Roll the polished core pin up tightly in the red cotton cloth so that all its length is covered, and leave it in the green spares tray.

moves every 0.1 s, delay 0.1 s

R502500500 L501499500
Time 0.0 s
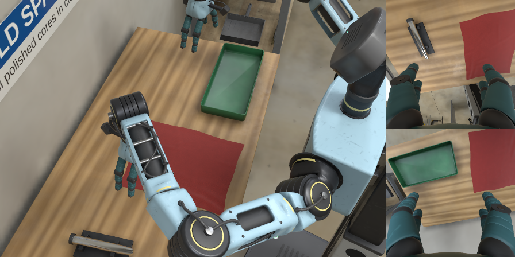C552 R503714507500600500451500413111t519434631i519566631m481566631r481434631e578673511 L466728395500600500549500587112t519566631i519434631m481434631r481566631e502686328

B501502506
B505508521
L501500499 B508515539
B511520552
B512521556
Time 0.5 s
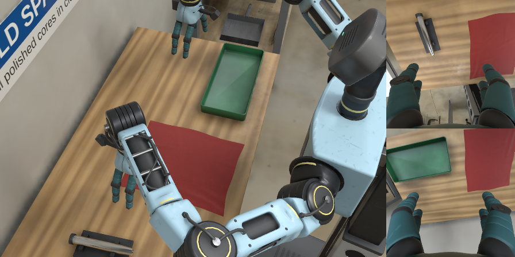C552 R489715495500600500459499409111t519434631i519566631m481566631r481434631e563673505 L463728379500600500541500591112t519566631i519434631m481434631r481566631e505686316

B511519551
B508514537
B503506518
hold
hold
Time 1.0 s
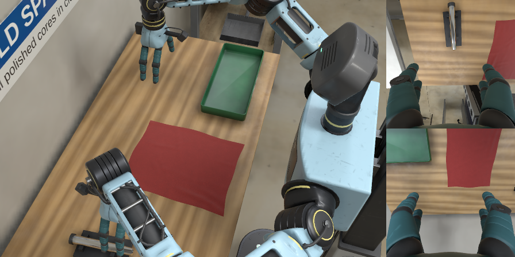C552 R474714477500600500470500405111t519434631i519566631m481566631r481434631e548673498 L461728359500600500530500595112t519566631i519434631m481434631r481566631e510686302

hold
hold
hold
hold
hold
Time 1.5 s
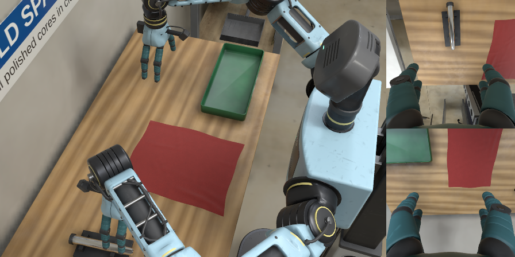C552 R474714477500600500469500405111t519434631i519566631m481566631r481434631e547673497 L460728360500600500530500595112t519566631i519434631m481434631r481566631e510686302

hold
hold
hold
hold
R501499500
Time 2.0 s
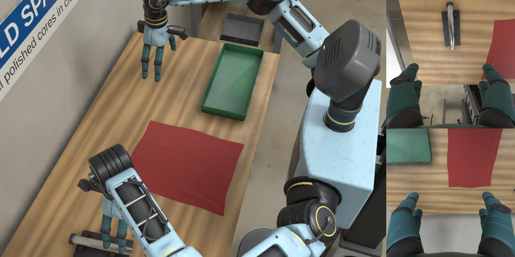C552 R474714478500600500469500405111t519434631i519566631m481566631r481434631e547673497 L461728360500600500530500595112t519566631i519434631m481434631r481566631e510686302

hold
L499500502501502501500
R502500500 L495502505502506503500
L490505508503511506500
L485507512505516509500
L480508515506521512500
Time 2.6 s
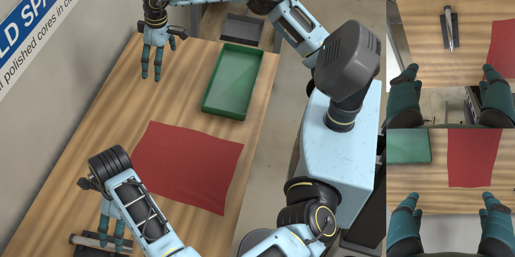C552 R474714477500600500469500405111t519434631i519566631m481566631r481434631e547673497 L458729362497600502538499593112t519566631i519434631m481434631r481566631e509687303

L474509519506526516500e498503501
L469509522506532520500e497503502
L466508526505537525500e497503502
L463506529504542529500e497506501
L461503532502547534500e497508500
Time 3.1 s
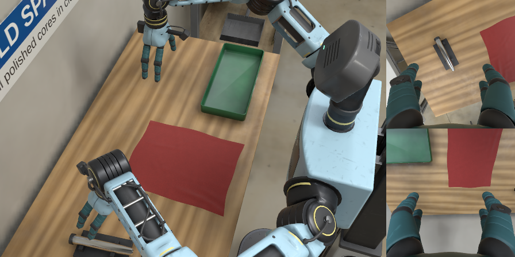C552 R474714477500600500469500405111t519434631i519566631m481566631r481434631e547673497 L445733371476596516573507568112t519566631i519434631m481434631r481566631e508688303

L461500535499551539500e496509501
L463495538495554545500e496511500
L466489541492556551500e497509500
L470481543489557558500
L474472544485556567500
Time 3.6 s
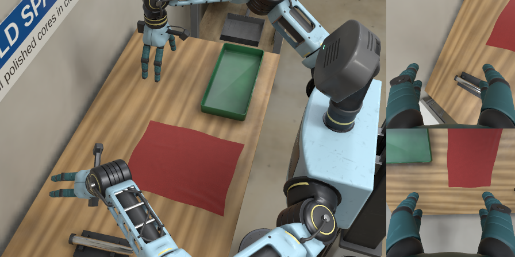C552 R474714477500600500469500405111t519434631i519566631m481566631r481434631e547673497 L428732387447573543581558502112t519566631i519434631m481434631r481566631e506692304

L481460544481555577500
L489446543479552588500
L502434539477549598500
L518430534477545605500e495508504
L536436527477543608500e494506506
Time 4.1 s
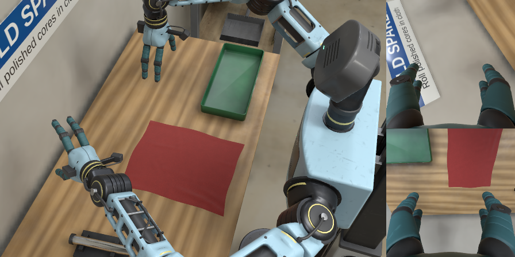C552 R474714477500600500469500405111t519434631i519566631m481566631r481434631e547673497 L421710406439516578461580453112t519566631i519434631m481434631r481566631e504695305

L551453518478541608500e493506507
L563479508479543605500e494502508
L569509496478546600500e493502509
L567537482476549592500e492500511
L557557467473552581500e492499512
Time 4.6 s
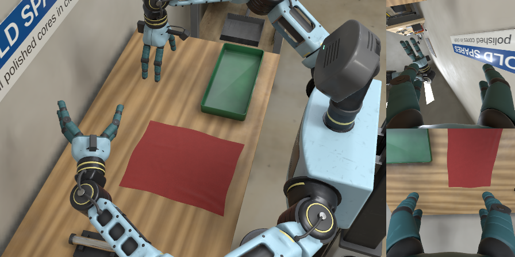C552 R474714477500600500469500405111t519434631i519566631m481566631r481434631e547673497 L445697411502495600416446499112t519566631i519434631m481434631r481566631e503696307

L542567454469552568500e490497515
L523565446464548554500e488495519
L504554445460539541500e488491522
L488538448457528532500e488487525
L477521455457517527500e489485526
